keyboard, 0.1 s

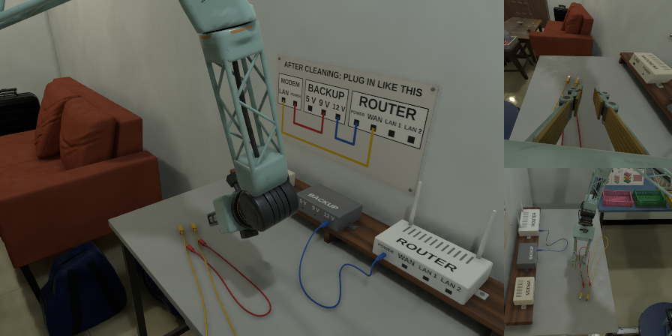R -79 561 844, -33 59 74, 91 -1 42, 30. Base. Camera 672, 0 44 90, 100 -1 0

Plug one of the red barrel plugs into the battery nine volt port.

> a10 f3 w1 q4
